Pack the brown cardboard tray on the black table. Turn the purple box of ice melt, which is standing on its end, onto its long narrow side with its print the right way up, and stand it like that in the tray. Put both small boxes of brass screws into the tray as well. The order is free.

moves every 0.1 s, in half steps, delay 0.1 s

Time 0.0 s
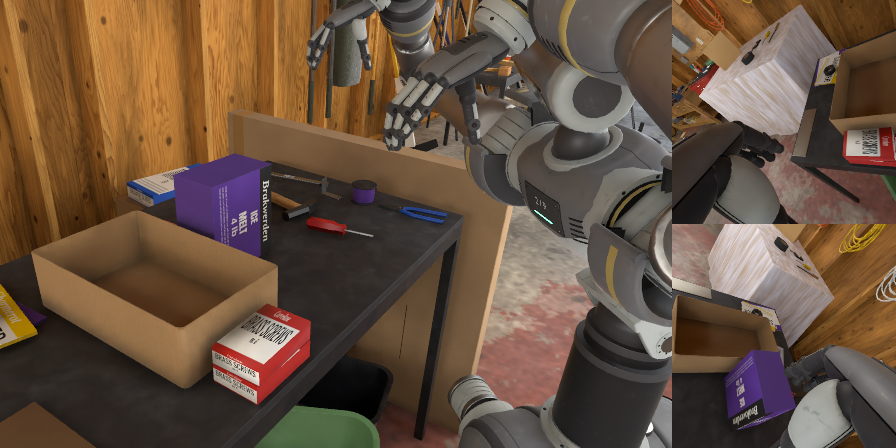C526 R503540491500600500402500478081t513490603i518589604m503590605r489590602l476588586e548551548 L527542389500600500598500522081t513510603i518411604m503410605r489410602l476412586e565523319

hold
Rt500499500i500502500
Rt500493497i500508496m500505498r500502499
Rt499487493i500516491m500512493r500508496l500504497
Rt500483489i500521487m500514491r500512493l499510493
Rt499486489i500515489m500513490r500518487l498515486
Rt499491492i500510491m500510492l498513488
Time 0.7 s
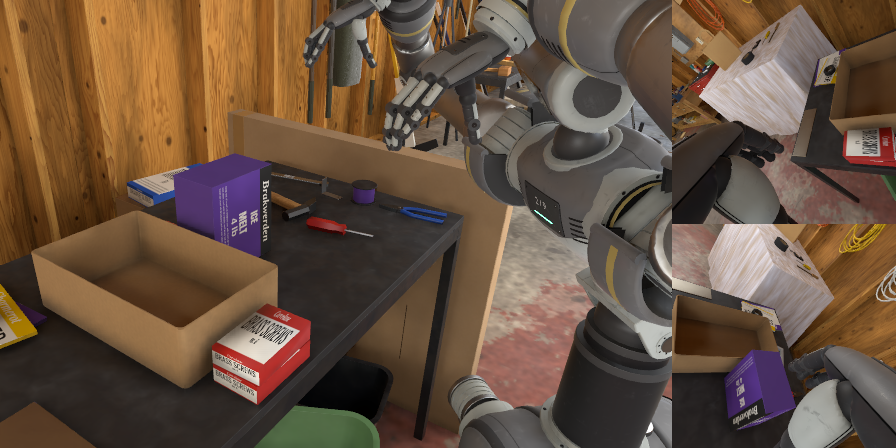C526 R503540491500600500402500478081t512478597i518601599m503599600r489597599l477590584e548551548 L527542389500600500598500522081t513510603i518411604m503410605r489410602l476412586e565523319

Ri500506494m500507494
Rt501498498i500505495r500504497
Ri500499499m501500500r500500501l500503497
R487502496500502502500t501503503i500489507m500495504r500496504l501496504
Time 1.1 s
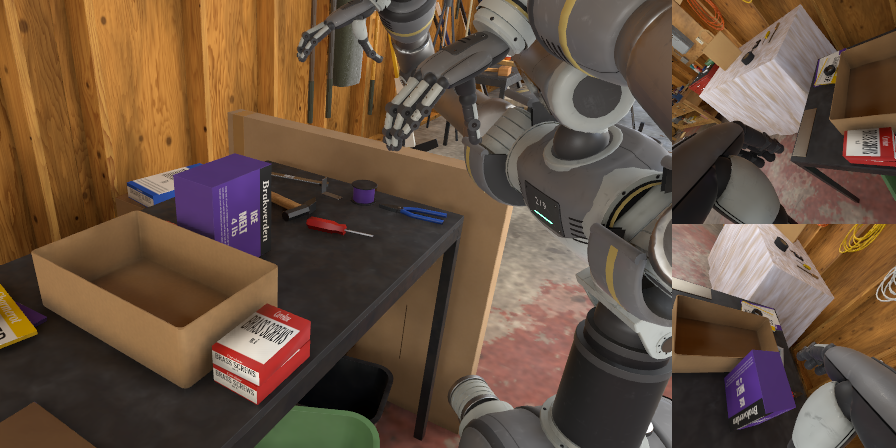C526 R503540491500600500402500478081t511469590i518611590m503610591r489610588l475602574e548551548 L527542389500600500598500522081t513510603i518411604m503410605r489410602l476412586e565523319

R466508491499504506500t500507506m500492507r500492506l501495505
R444516481497506509500t500510508i500489508m500490508r500489507l501496504
R426522469498510511500t500510507i500496503r500494504l501496504
R420526454498514511500t500507505i500496503m500495503r500495504l500496503
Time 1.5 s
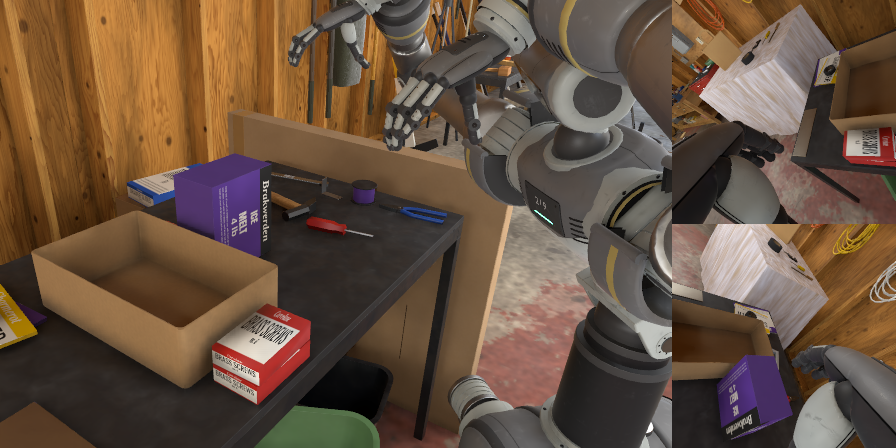C526 R498541489497600499402497481081t512473593i518601596m503604596r489605593l476598578e546551547 L527542389500600500598500522081t513510603i518411604m503410605r489410602l476412586e565523319

R424532441498514511500i500499500m500499500r500496503
R434534430500516510500t500502500i500493503m500496501
R442536420499516508500t500495496i500498501m500498501r500498501
R448538415499516506500t500498499
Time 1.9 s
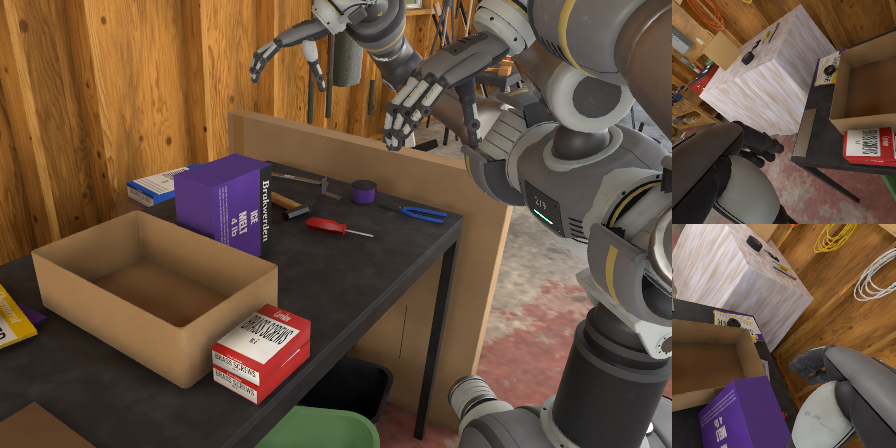C526 R479549477489599499401489492081t512482600i517596600m504598600r489598598l476594581e536549540 L527542389500600500598500522081t513510603i518411604m503410605r489410602l476412586e565523319

R450540415499516504500t500504502m500501500
R456542416499518504500t501518506i500493502m500497500
R466546414499518504500t500500499i500501500m500500501e446486432
R480550412499518504500t500499500i500501500m500501500
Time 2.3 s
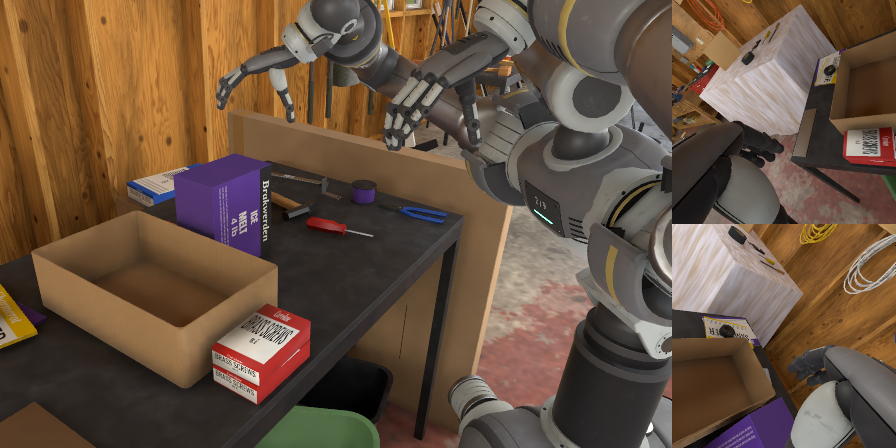C526 R467557458486599500401486505081t513485601i517594601m504596601r489597598l476594581e522547527 L527542389500600500598500522081t513510603i518411604m503411605r489410602l476412586e565523319

R490554412499518504500t500508502i500497501m500498501
R500562415498518502500t500497499i500501499m499500500
R509564416498516500500t500501500i500498501m500498501
R515566419498516500500t500492497i500504499m500501500
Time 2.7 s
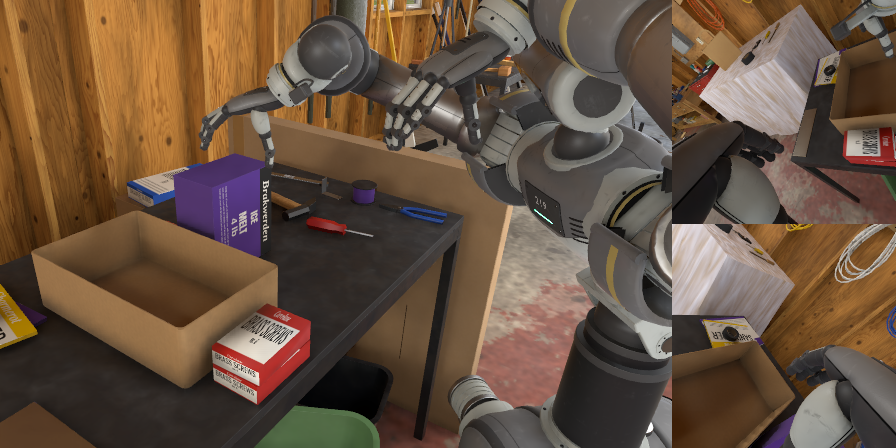C526 R464569439483599502403483519081t513491602i517591602m503595602r489597598l476594581e511546511 L527542389500600500598500522081t513510603i518411604m503410605r489410602l476412586e565523319

R520568422498518500500e470500418
R527570427498518498500e483476418
R532572432498518498500m500501500e491468416
R537574439498520500500e492476414
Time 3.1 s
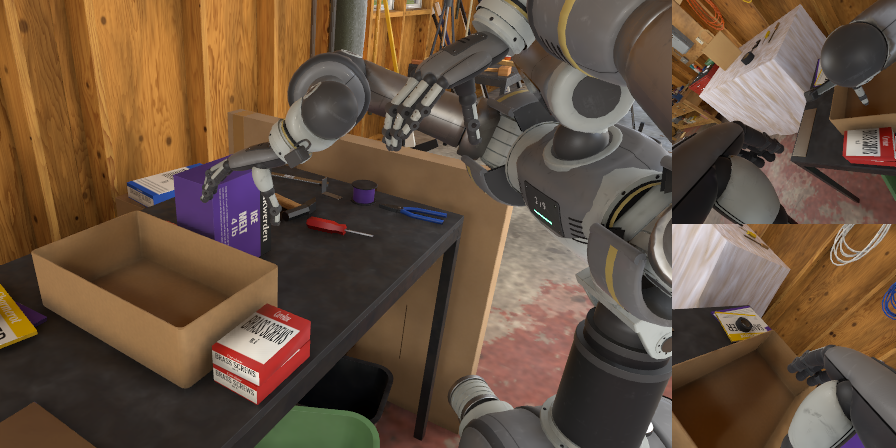C526 R468584422484599502406484531081t513483600i517595601m503596602r489597598l476594581e504546493 L527542389500600500598500522081t513510603i518411604m503410605r489410602l476412586e565523319

R544576444498520498500e494486414
R542578449496518499500e495502418
R539574455496516499500e498512423
R528574471498512498500e497522442
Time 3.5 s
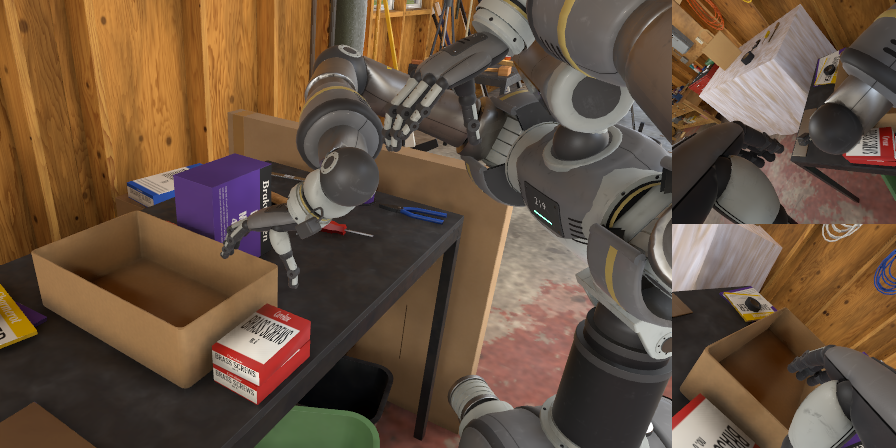C526 R477601409485599503412485545081t513483600i517595601m503596602r489597598l476594581e502543474 L527542389500600500598500522081t513510603i518411604m503410605r489410602l476412586e564523319

R512572488500506500500e493536467
R496564499e492538487
R488546504
R491526506
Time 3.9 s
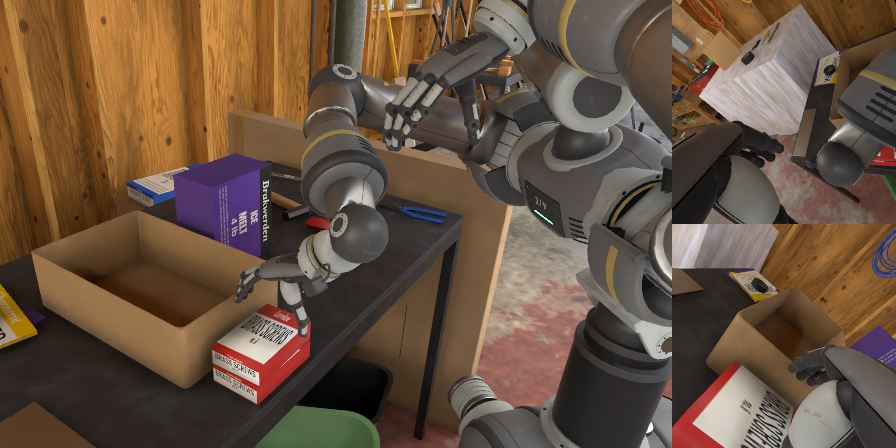C526 R480617405485599503415486550081t513483600i517595601m503596602r489597598l476594581e501549466 L527542389500600500598500522081t513510603i518411604m503410605r489410602l476412586e565523319

hold
hold
hold
hold
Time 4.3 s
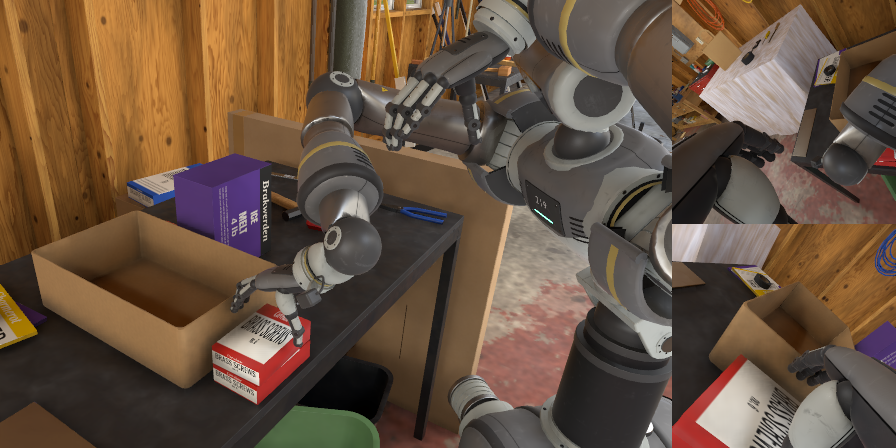C526 R479620406485599503415486550081t513483600i517595601m503596602r489597598l476594581e500551466 L527542389500600500598500522081t513510603i518411604m503410605r489410602l476412586e565523319

hold
R495512505500502500500
R489526508
R491532506
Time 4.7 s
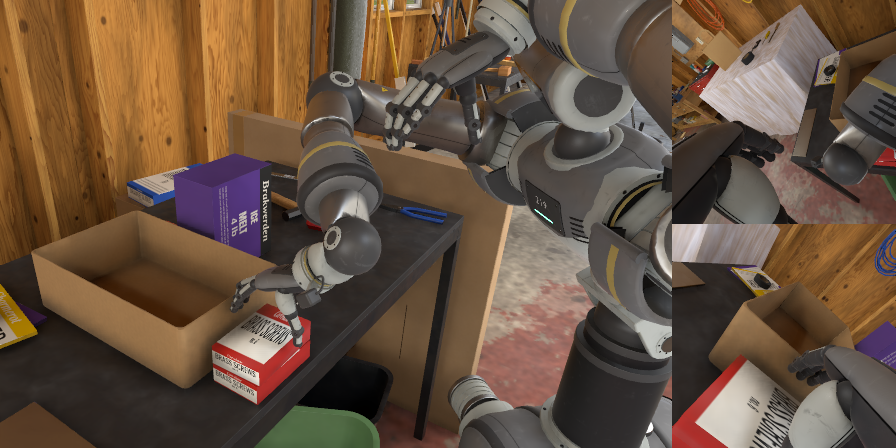C526 R478621406485599503415486551081t513483600i517595601m503596602r489597598l476594581e500552466 L527541389500600500598500522081t513510603i518411604m503411605r489410602l476412586e565523319

R494532503
R496530503
R498528502m500501499
hold
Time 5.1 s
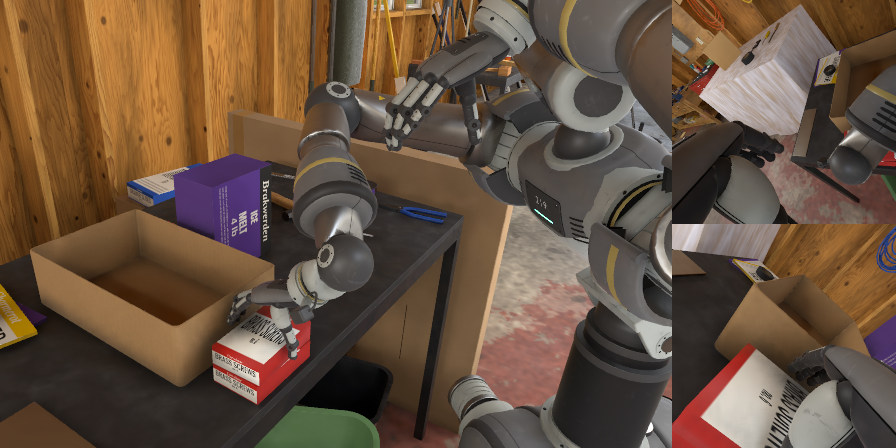C526 R477628407485599503415486551081t513483600i517595601m503596602r489597598l476594581e500556466 L527542389500600500598500522081t513510603i518411604m503410605r489410602l476412586e565523319

R498504500
hold
Rt500503502i500496503m500498502r500496502l500496503
Rt500505503i500494503m500496503r500495503l500495504
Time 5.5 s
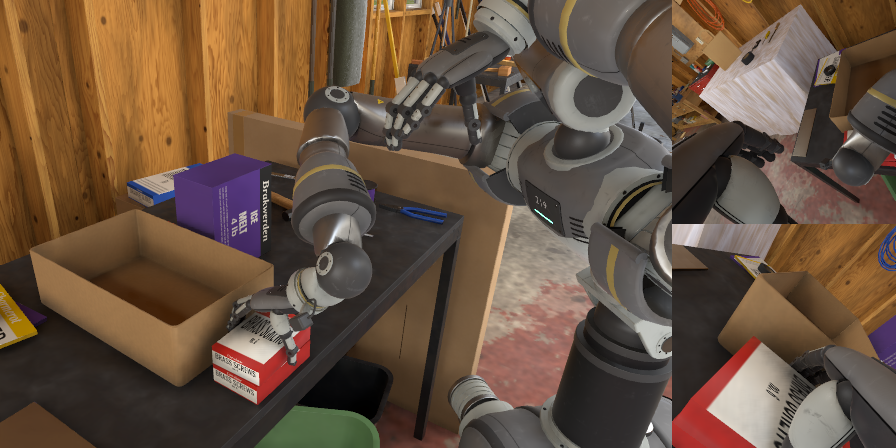C526 R477630407485599503415486551081t513483600i517595601m503595602r489597598l476594581e499557466 L527541389500600500598500522081t513510603i518411604m503410605r489410602l476412586e565523319

Ri500493504r500495503l500495504
Rt500500499i500498501m500494502r500495502l501496503
Rt500500499m500494501r500495501
Rr500495501l500497502
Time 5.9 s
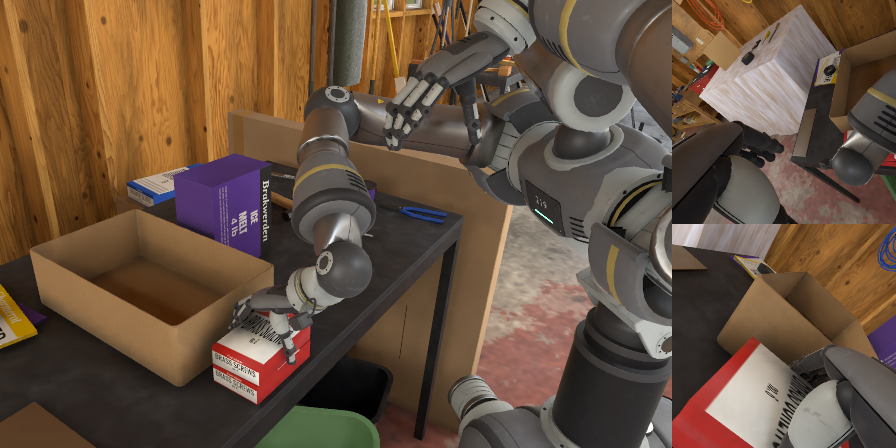C526 R477630407485599503415486551081t513484601i518593603m503591605r490591601l476589585e500557466 L527541389500600500598500522081t513510603i518411604m503410605r489410602l476412586e565523319

Rm500496500r500495500
Rt500499500m500494500r500494500l500498501
Rr500495500l500497502
Rm500494500r500494500
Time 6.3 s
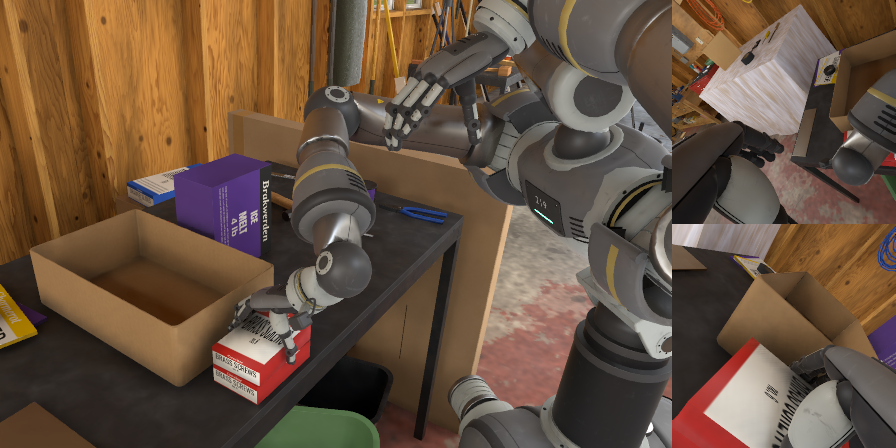C526 R477630407485599503415486551081t513483600i518592603m504584605r490584602l476585587e500557466 L527542389500600500598500522081t513510603i518411604m503410605r489410602l476412586e565523319

Rt500508502i500494502m500498500r500499500
Rt500524505i500486504m500495500r500497501l500501500
Rt500538504i500479504m500491500r500495501l501499500
Rt500538502i499475505m500488500r500493501l501497501
Rm500486500l500496502
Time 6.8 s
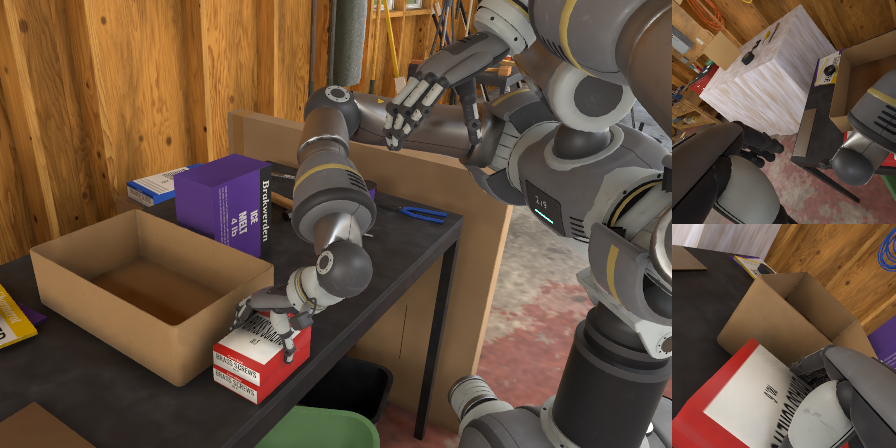C526 R477629407485599503415486551081t513490602i518591604m504583605r489583602l476584588e500557466 L527541389500600500598500522081t513510603i518411604m503410605r489410602l476412586e565523319

Ri499474505r500492501l500496502
Rt498534500r501492501l500496502
hold
hold
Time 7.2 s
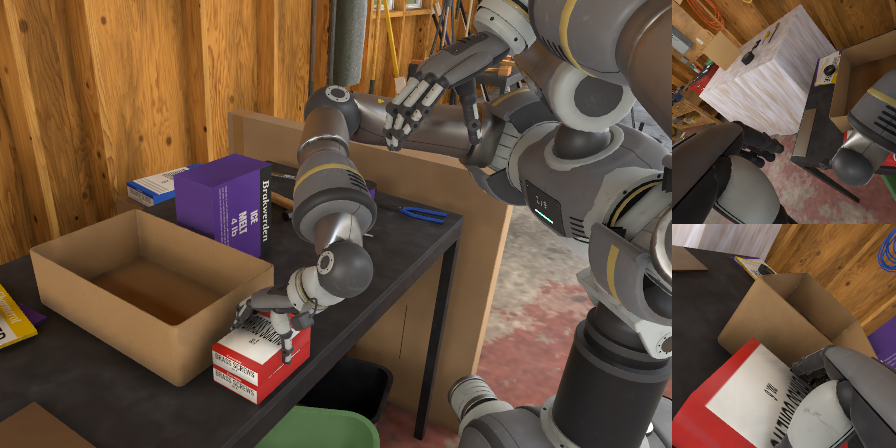C526 R477629407485599503415486550081t515492603i517590604m503583605r489583602l476584588e500557466 L527542389500600500598500522081t513510603i518411604m503410605r489410602l476412586e565523319

R502484500
R505462495t495533500i500474505r501492501l500496502
R507440491498502500500
R507424491
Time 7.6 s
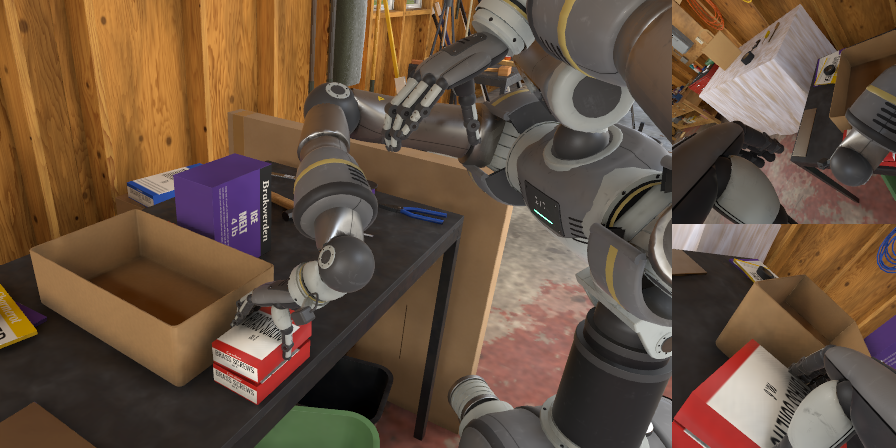C526 R477626407485599503415486551081t514492603i517589604m503584606r489584602l477582589e500555466 L527542389500600500598500522081t513510603i518411604m503410605r489410602l476412586e565523319

R499410492500502500500
R487408496t496532500i501476504m501484499r501491501l500497501
R458432515500502498500
R427462536
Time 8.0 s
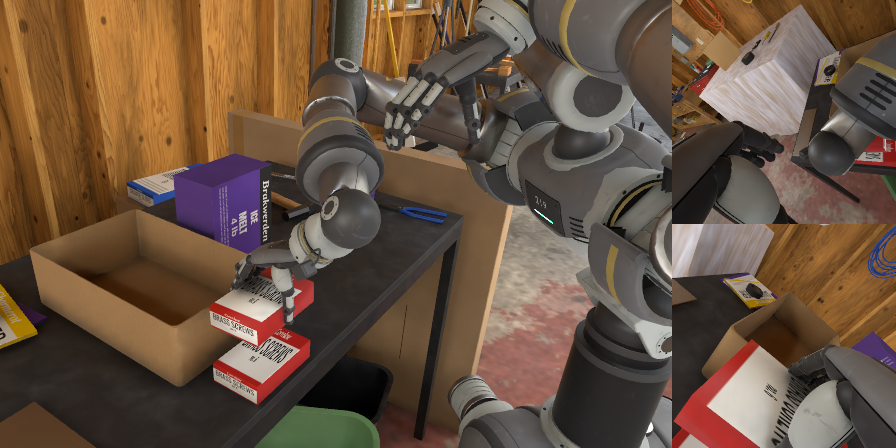C526 R477608405485599503416486552081t513492604i517589604m503584606r489584602l477583589e502545468 L527541389500600500598500522081t513510603i518411604m503410605r489410602l476412586e565523319

R411484549500502500500t495532500l499502499
R409494553l499505498
R409498553
R409500553500502500500t496531500i500477504l500501500
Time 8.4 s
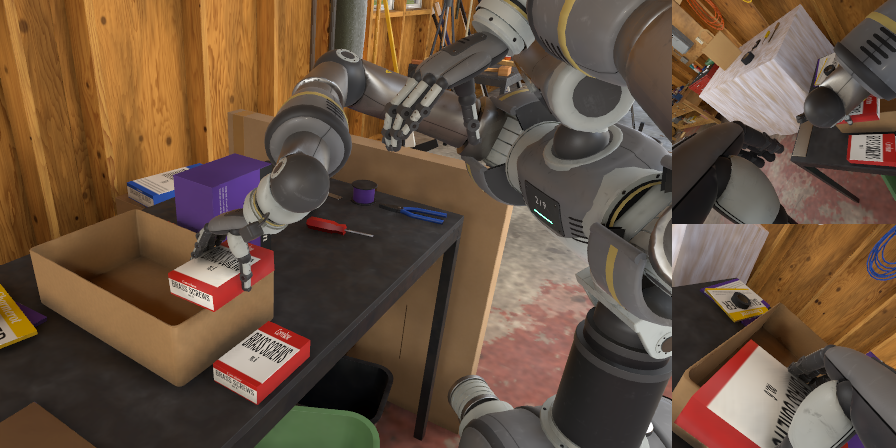C526 R460603415486599503416486553081t512492604i518589604m503584606r490585602l476585587e502544477 L527542389500600500598500522081t513510603i518411604m503410605r489410602l476412586e565523319

R409500553i499476504m501483499l501498501
R409500551
R409498553
R409498553500502502500
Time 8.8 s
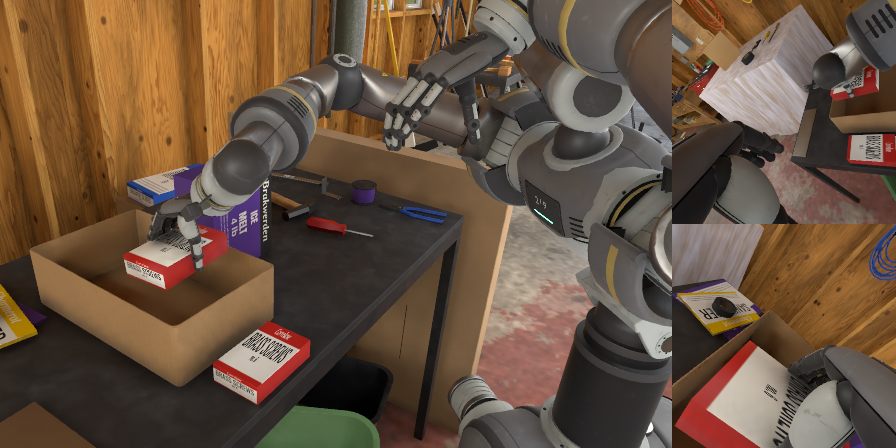C526 R440603427486599503417487554081t511493603i518589604m504584606r490585602l477586587e502547482 L527542389500600500598500522081t513510603i518411604m503411605r489410602l476412586e565523319

R409502551t498530500m501482499r500489502l499499500
R411506549
R415510548t499530500l499502499
R422516545l500504498
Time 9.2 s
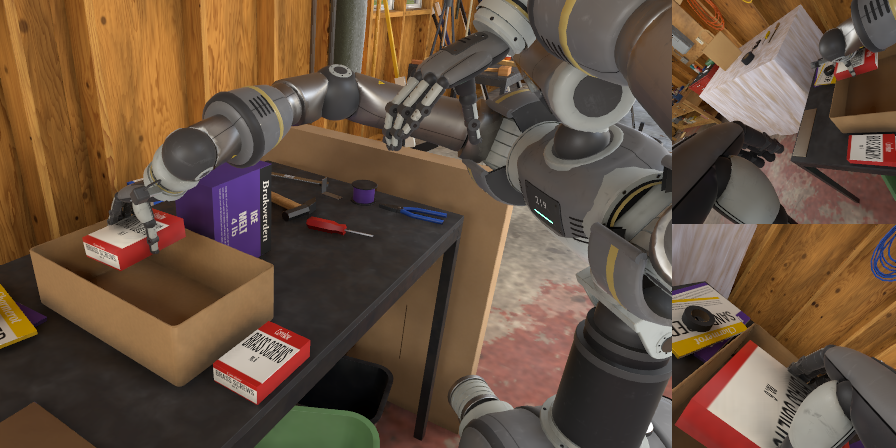C526 R420603439486599504417486554081t511493604i518589604m504584606r490585602l476585587e500552482 L527542389500600500598500522081t513510603i518411604m503410605r489410602l476412586e565523319

R441516534t498529500m500483499r500490501
R459510521l501500500
R479504509
hold
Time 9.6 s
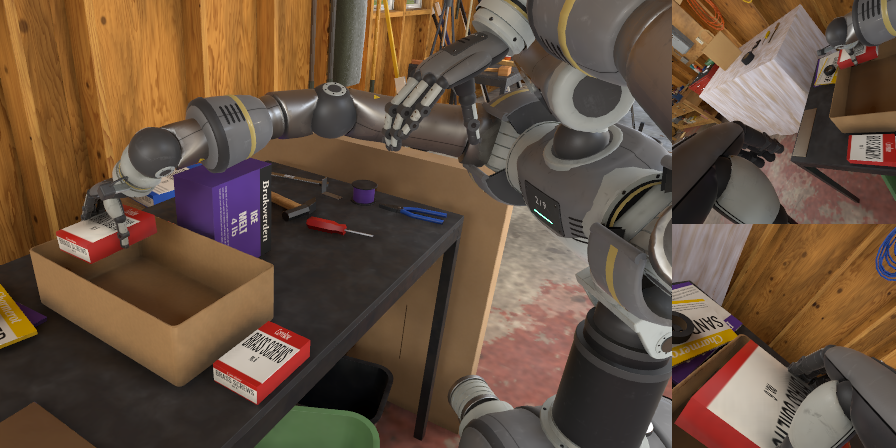C526 R406606447486599504417486554081t512493603i518589604m503584606r489585602l476589585e499558476 L527542389500600500598500522081t513510603i518411604m503410605r489410602l476412586e565523319

Rm501483499r501490501l500498501
hold
R500500500
R494514501t498528500l500501499
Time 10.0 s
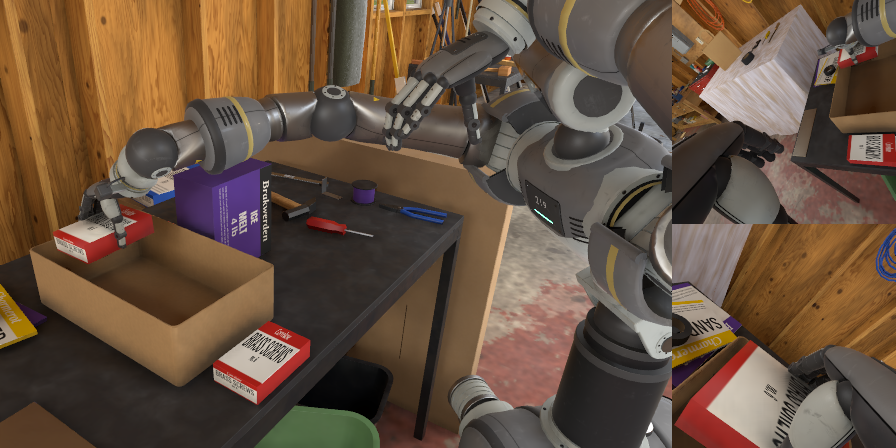C526 R405607447486599503417486554081t512493603i518589604m503584606r490585602l477586587e499559475 L527542389500600500598500522081t513510603i518411604m503410605r489410602l476412586e565523319

R488530504
R488554504
R492570503t499528501l500502499
R496578503
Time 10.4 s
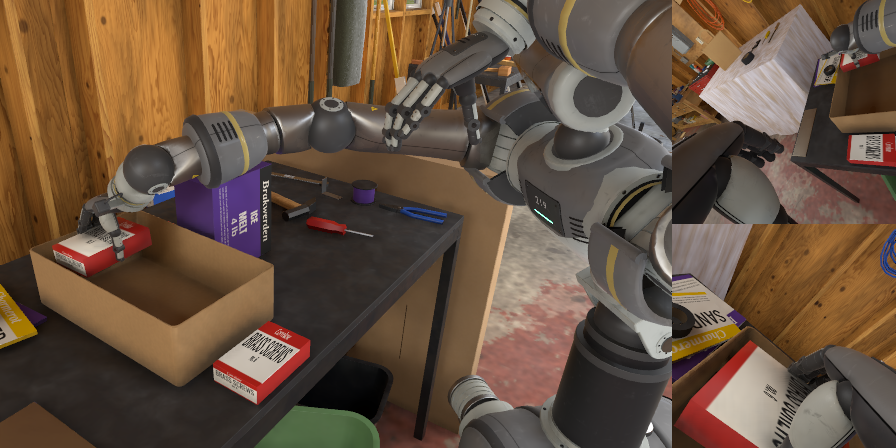C526 R403616448486599503417486554081t512493603i518588604m503584606r490585602l477587586e499563473 L527542389500600500598500522081t513510603i518411604m503410605r489410602l476412586e565523319

R498578500
R502570500
R502554500
R500536500
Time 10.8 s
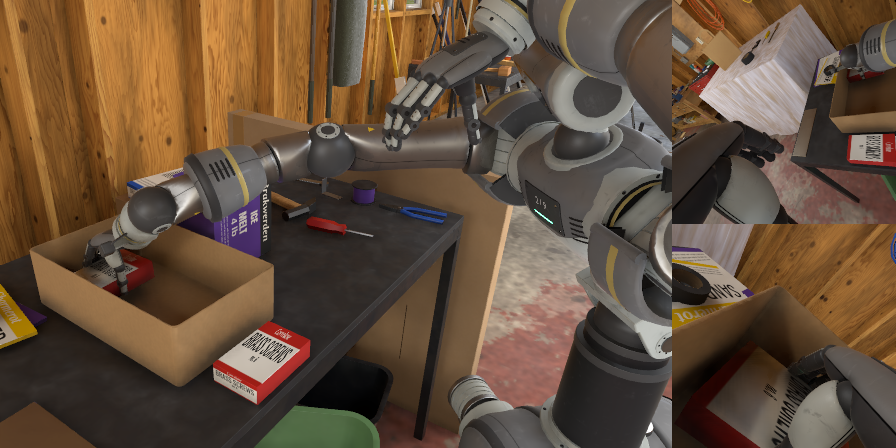C526 R403632448486599504417486554081t513492604i518589604m503584606r490585602l477589585e499573469 L527542389500600500598500522081t513510603i518411604m503410605r489410602l476412586e565523319

R500526500t498522502i499482504m501487500r500492501
R500516500t499507501i500494502m500496500r500497501
Rt499500500i501500500m500501500r500501500
Rt500499500i500499500l500501499
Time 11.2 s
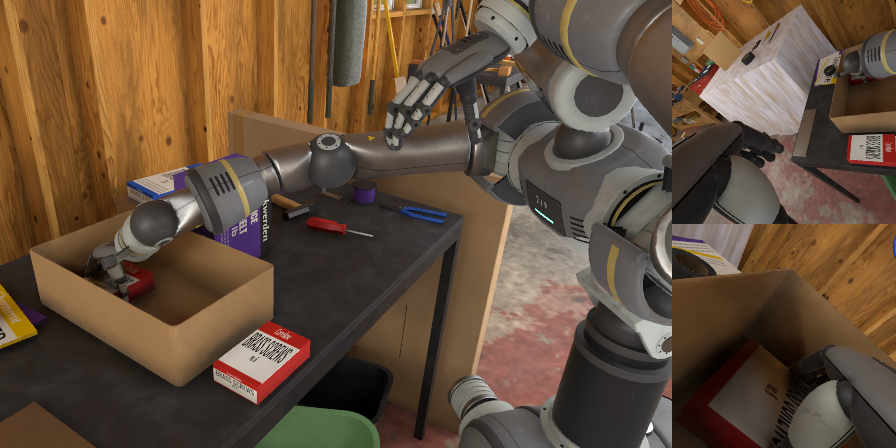C526 R403636448485599503417486554081t513492603i517591603m503585606r489586602l477589585e499577467 L527541389500600500598500522081t513510603i518411604m503410605r489410602l476412586e565523319

Ri500498500l500502499
Rt499500500i500498500m500500501r501500500
Rt499500500i501503498m500502500r500502500l500503498
Rt500496498i501506495m500507497r500508498l500505496
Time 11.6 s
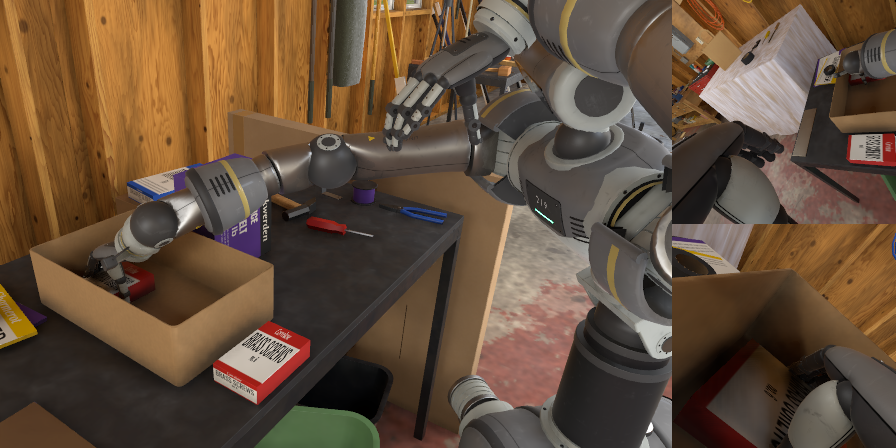C526 R403636448485599504417485554081t513487602i517592603m503587606r490587602l477591584e499577466 L527542389500600500598500522081t513510603i518411604m503410605r489410602l476412586e565523319

Rt500494497i501509493m500508496r500508497l500506495
Ri500509492
R500492500t500499499i500503498l499503498
R502472500i500498502
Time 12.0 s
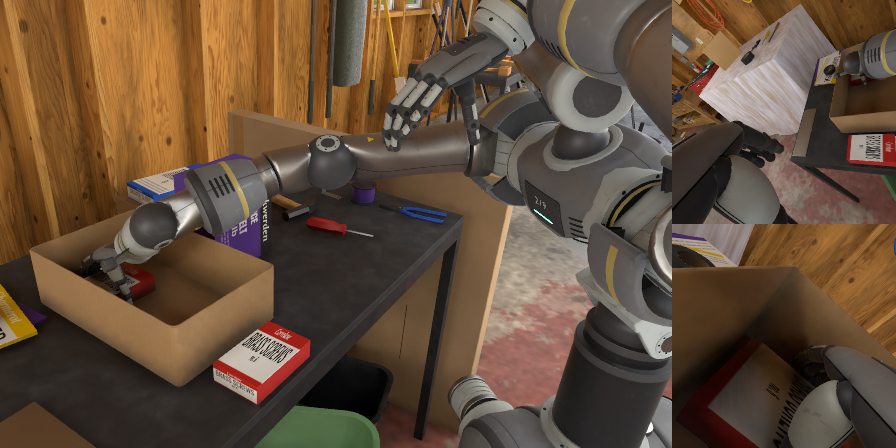C526 R403637448485599504417486554081t513482600i518600597m503594603r490595600l477595581e499578466 L527542389500600500598500522081t513510603i518411604m503410605r489410602l476412586e565523319

R506450497t500502501i500495504l499500500
R522432488i500495503l500499501
R543422479i500496502l500498502
R562426468i500498502l500498502e502424552
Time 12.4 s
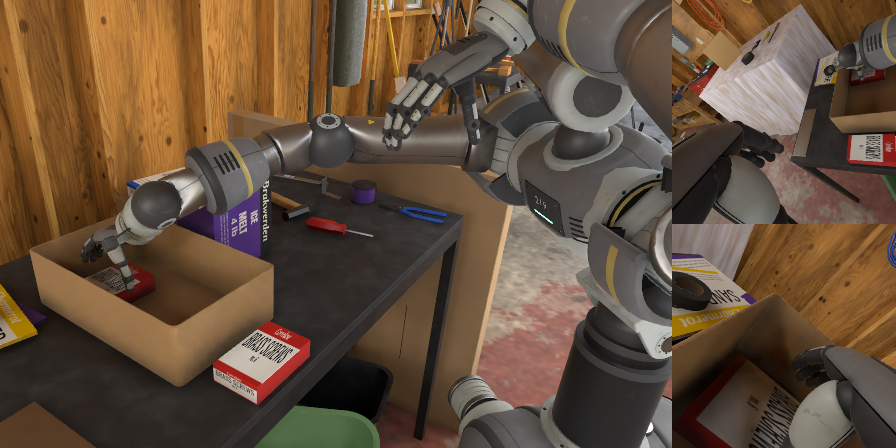C526 R405627447485599504417486554081t513483600i518597599m503595602r490595599l476596580e499570472 L527542389500600500598500522081t513510603i518411604m503410605r489410602l476412586e565523319

R576438459
R584446454500498498500
R586446454
R588452453
